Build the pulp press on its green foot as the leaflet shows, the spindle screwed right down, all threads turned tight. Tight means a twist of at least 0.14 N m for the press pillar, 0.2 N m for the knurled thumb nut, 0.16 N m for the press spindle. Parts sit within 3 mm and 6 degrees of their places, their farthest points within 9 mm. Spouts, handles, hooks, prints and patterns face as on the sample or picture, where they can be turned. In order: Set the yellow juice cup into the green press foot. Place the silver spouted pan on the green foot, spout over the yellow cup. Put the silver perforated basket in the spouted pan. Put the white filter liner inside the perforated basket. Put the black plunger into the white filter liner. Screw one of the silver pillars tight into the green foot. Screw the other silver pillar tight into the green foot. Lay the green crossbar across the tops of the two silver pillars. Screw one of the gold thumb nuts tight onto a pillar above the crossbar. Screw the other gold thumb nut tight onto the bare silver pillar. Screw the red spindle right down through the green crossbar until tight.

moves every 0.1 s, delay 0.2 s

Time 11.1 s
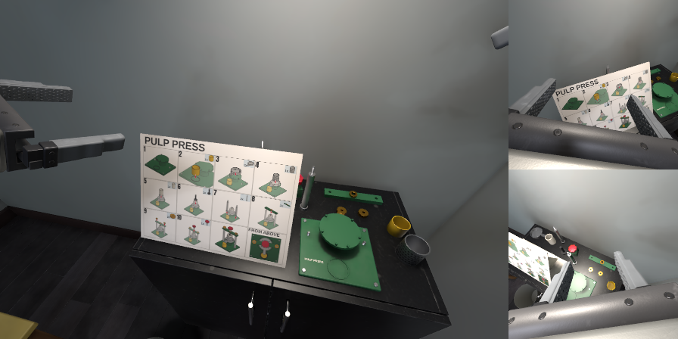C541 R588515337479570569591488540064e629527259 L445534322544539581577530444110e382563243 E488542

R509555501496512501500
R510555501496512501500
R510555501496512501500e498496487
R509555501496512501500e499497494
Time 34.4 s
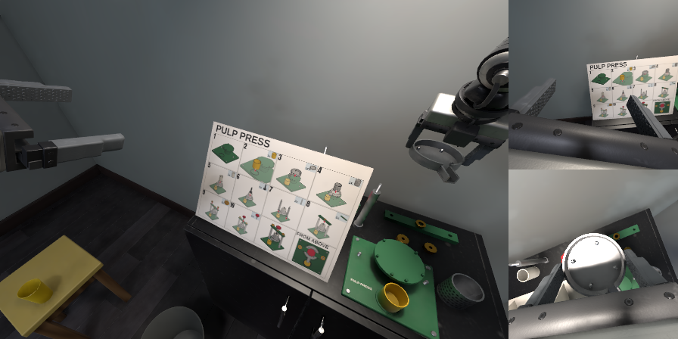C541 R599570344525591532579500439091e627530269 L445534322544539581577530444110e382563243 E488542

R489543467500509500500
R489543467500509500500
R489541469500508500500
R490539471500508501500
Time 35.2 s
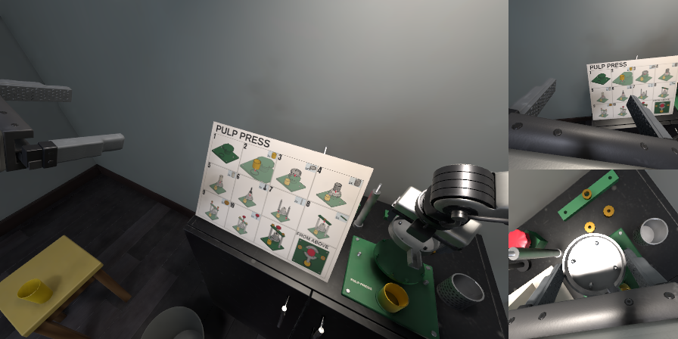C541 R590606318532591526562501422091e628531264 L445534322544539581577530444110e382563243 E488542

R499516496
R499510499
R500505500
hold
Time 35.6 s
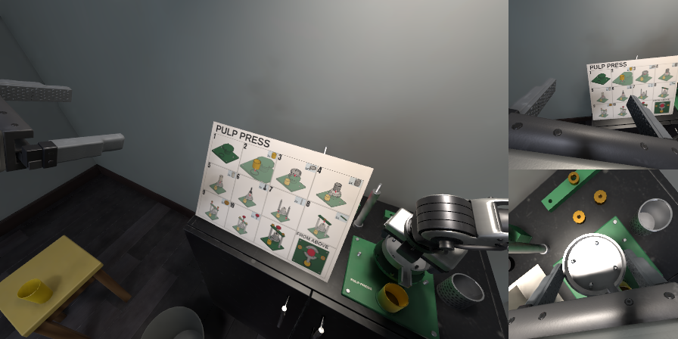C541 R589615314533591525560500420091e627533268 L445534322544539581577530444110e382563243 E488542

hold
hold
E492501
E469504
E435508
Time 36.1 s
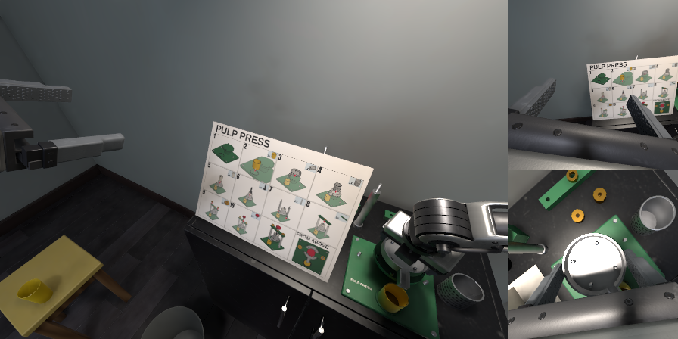C541 R589617314533591524560500420091e627534268 L445534322544539581577530444110e382563243 E488542

E402511
E380514
E375514
E388513
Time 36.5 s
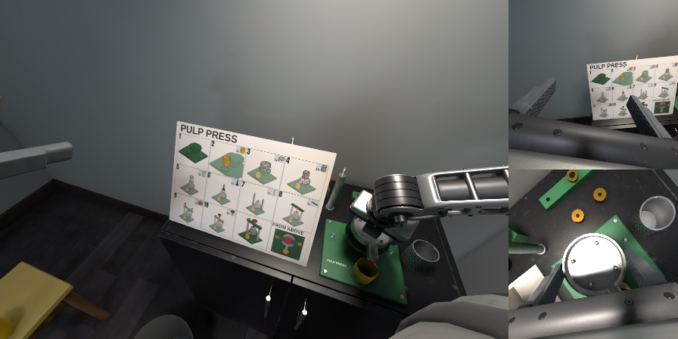C543 R570616331527591531575500434091e617533295 L428534309526539588587530461110e383562218 E475543

E416510
hold
hold
hold
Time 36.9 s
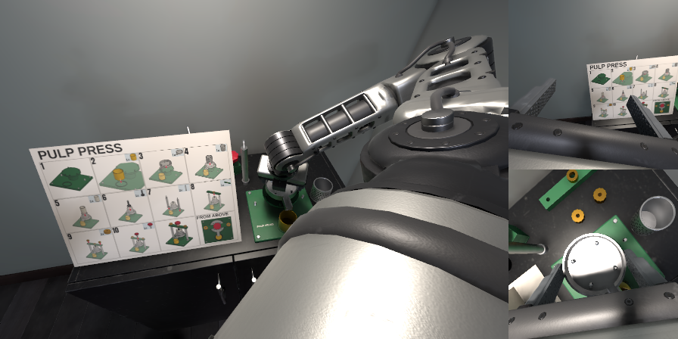C546 R516615353509591540597500478091e575533342 L401533266481539590595530507110e404561164 E447546

hold
hold
hold
hold
hold
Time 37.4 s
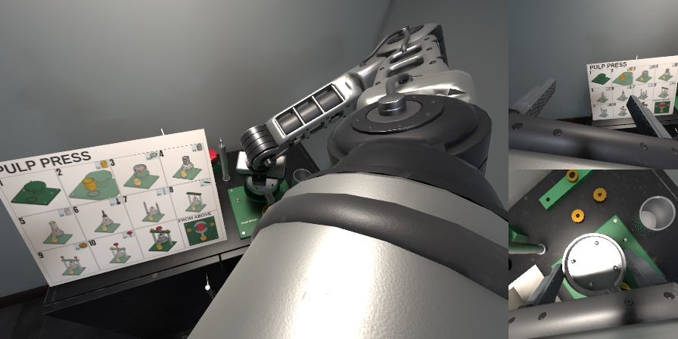C547 R507615354506591540599500485091e566532348 L399533258474539588594530514110e410561157 E443547

R500500499
R500502499499500500500
R500503499
R500503500
R500504500
R500504500
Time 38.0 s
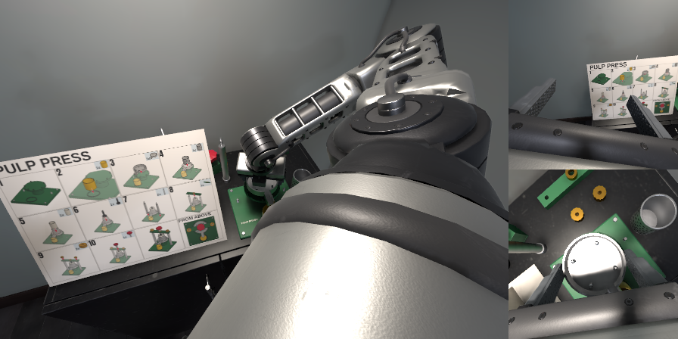C547 R507616353506592539599500485091e566533348 L399533258474539588594530514110e410561157 E443547

R500504499
R500503499
R500503500
R500503500
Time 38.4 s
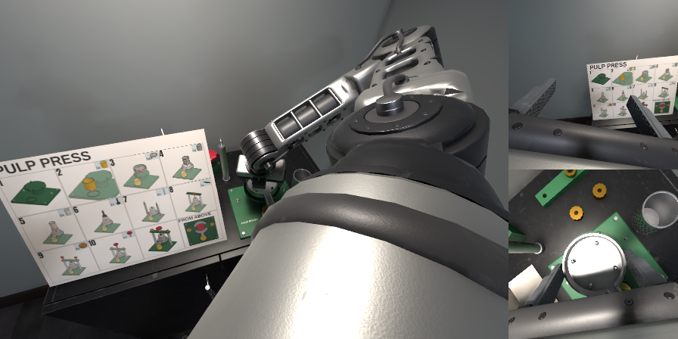C547 R507618353506592540599500485091e565533348 L399533258474539588594530514110e410561157 E443547

hold
R500499500
hold
hold
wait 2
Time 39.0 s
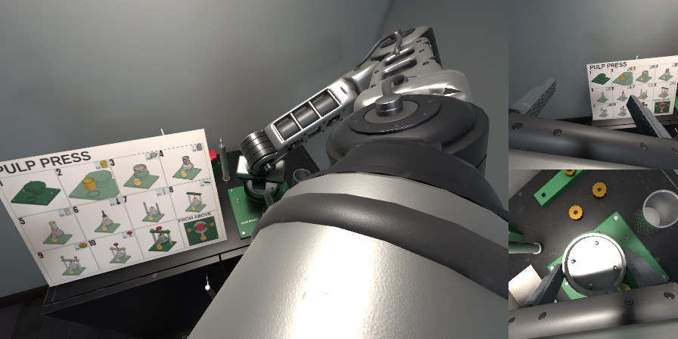C547 R507619354506592540599500485091e565534349 L399533258474539588594530514110e410561157 E443547

hold
R500500500500500500517
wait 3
R500496498
R499484495
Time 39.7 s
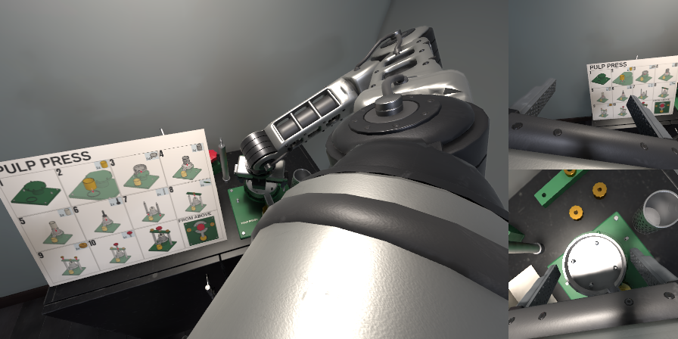C547 R507619354506592540599500485108e565534349 L399533258474539588594530514110e410561157 E443547

R503475495501503500500
R513473498503510500500
R523478502503516499474
R529485507504518499500
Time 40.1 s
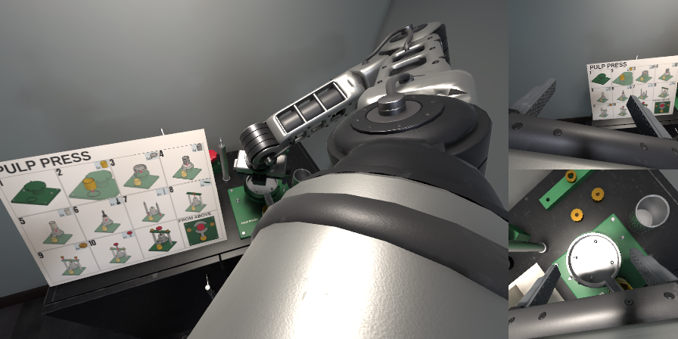C547 R508612352507591540598500482108e567532348 L399533258474539588594530514110e410561157 E443547

R533491510504519499500
R535496510504519498500
R535498510504519497500
R535501511503519497500
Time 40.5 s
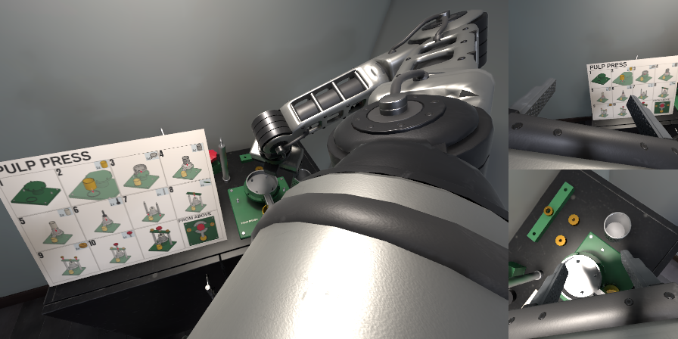C547 R519606354518589542591501459082e574527343 L399533258474539588594530514110e410561157 E443547

R534504510503518498500
R533508509503518497500
R530513507503518497500
R525518506503517497500
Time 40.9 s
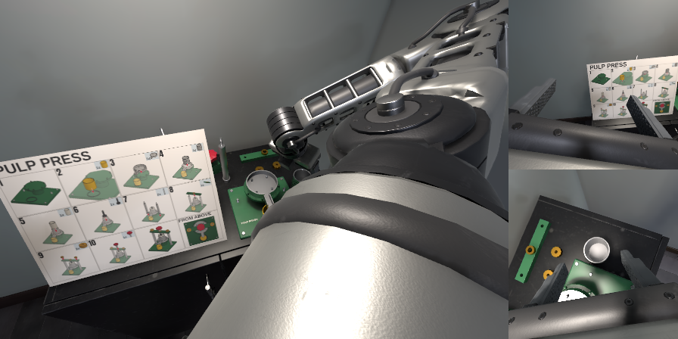C547 R536607359534586539575501433082e579523338 L399533258474539588594530514110e410561157 E443547

R519520504502515497500
R513517503501512498500
R508511502501508499500
R504505501
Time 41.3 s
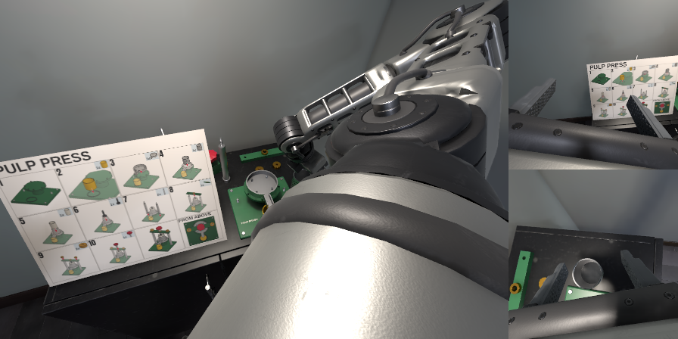C547 R546614362546583532556500417082e578524340 L399533258474539588594530514110e410561157 E443547

hold
hold
R495500497500493499500
R489500495500485499500
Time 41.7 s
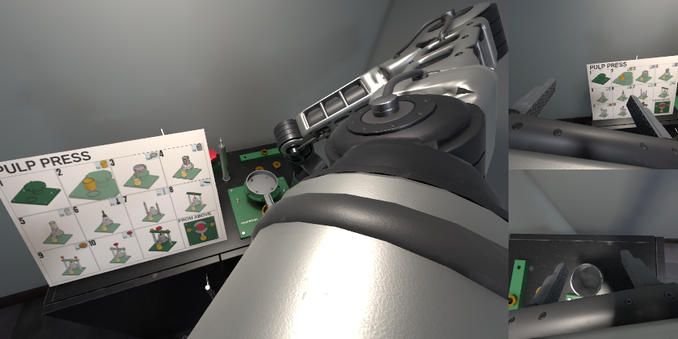C547 R547616362548582530552501415082e576525341 L399533258474539588594530514110e410561157 E443547

R486500495500482500500
R486500495500482500500
R487500494500482500500
R486500494500482500500
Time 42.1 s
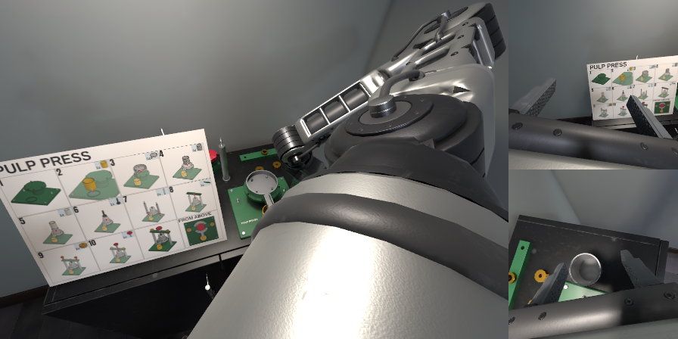C547 R543616360542582539568500427082e576526341 L399533258474539588594530514110e410561157 E443547

R487500495500482500500
R488500495500484499500
R492500497500491500500
R497500499500497500500
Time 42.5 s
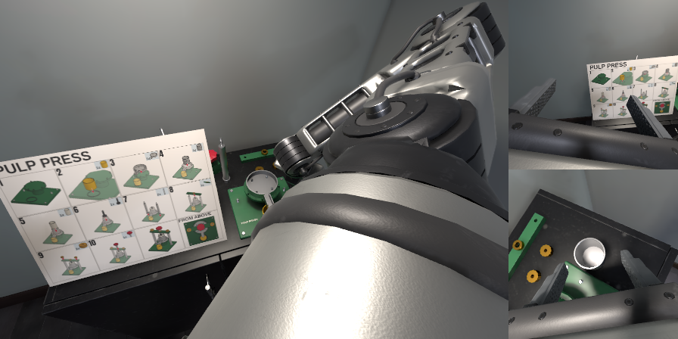C547 R537616358530582549585500448082e575526342 L399533258474539588594530514110e410561157 E443547

hold
hold
R503508505
R506515510
R507520513
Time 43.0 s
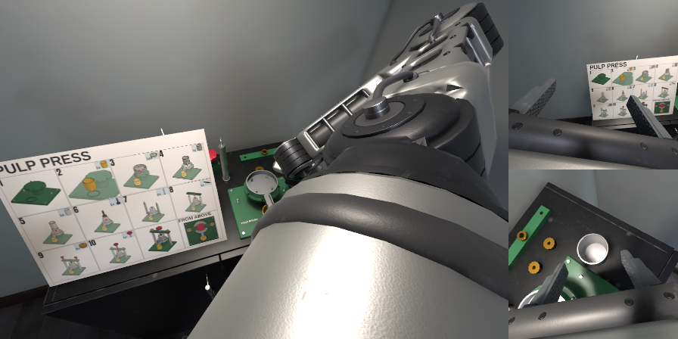C547 R536616357528582551588500452082e575526342 L399533258474539588594530514110e410561157 E443547

R507521513
R506518511
R505515509
R504512507
